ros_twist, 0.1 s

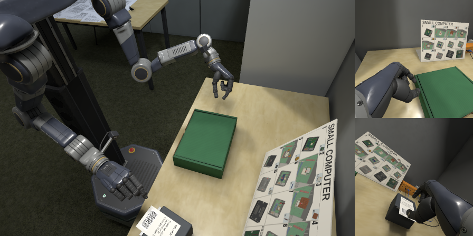R 423 -333 144, 62 -14 -77, 74 -23 63, 21, tips 14 22 125, 15 72 125, 6 43 74, -10 40 66, -22 39 60. L 549 167 140, 0 -65 -76, -100 0 0, 8, tips 15 -30 124, 16 -63 126, 6 -44 74, -10 -40 66, -21 -39 60. Base. Camera 688 -553 786, -30 62 -73, 93 35 -9

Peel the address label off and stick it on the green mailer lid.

right_twist: {linear: {x: -0.042, y: -0.085, z: -0.079}, angular: {x: -0.08, y: -0.03, z: 0.09}}
right_gripper: {position: 0.021}
right_thumb: {thumb_x: 0.000, thumb_y: 0.000, thumb_z: 0.000}
right_index: {index_x: 0.000, index_y: 0.000, index_z: 0.000}
right_middle: {middle_x: 0.000, middle_y: 0.000, middle_z: 0.000}
right_ring: {ring_x: 0.000, ring_y: 0.000, ring_z: 0.000}
right_little: {little_x: 0.000, little_y: 0.000, little_z: 0.000}
left_twist: {linear: {x: -0.003, y: -0.006, z: 0.003}, angular: {x: 0.00, y: 0.00, z: 0.00}}
left_gripper: {position: 0.008}
left_thumb: {thumb_x: 0.000, thumb_y: 0.000, thumb_z: 0.000}
left_index: {index_x: 0.000, index_y: 0.000, index_z: 0.000}
left_middle: {middle_x: 0.000, middle_y: 0.000, middle_z: 0.000}
left_ring: {ring_x: 0.000, ring_y: 0.000, ring_z: 0.000}
left_little: {little_x: 0.000, little_y: 0.000, little_z: 0.000}
cmd_vel: {linear: {x: 0.000, y: 0.000}, angular: {z: 0.00}}
